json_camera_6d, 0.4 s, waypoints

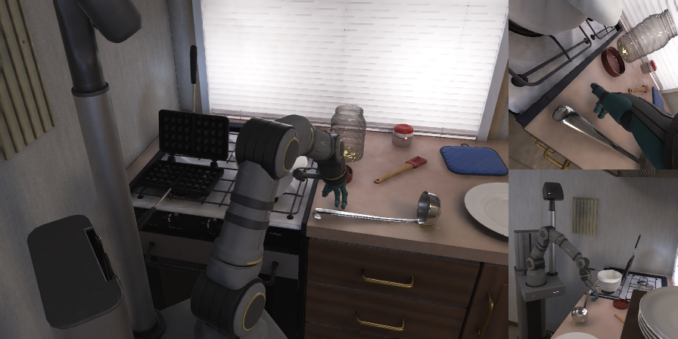R 210 109 1177, 9 97 23, 40 -24 88, 0, tips 54 81 67, 20 67 88, 4 71 93. Camera 730, -3 -85 -52
{"arm": {"position": [0.210, 0.109, 1.177], "rotation": [-0.912, -0.010, 0.411, 0.401, -0.243, 0.883], "gripper": 0.000, "thumb": [0.054, 0.081, 0.067], "index": [0.020, 0.067, 0.088], "middle": [0.004, 0.071, 0.093]}}

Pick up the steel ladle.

{"arm": {"position": [0.210, 0.119, 1.182], "rotation": [-0.912, -0.010, 0.411, 0.401, -0.243, 0.883], "gripper": 0.000, "thumb": [0.054, 0.081, 0.067], "index": [0.020, 0.067, 0.088], "middle": [0.004, 0.071, 0.093]}}
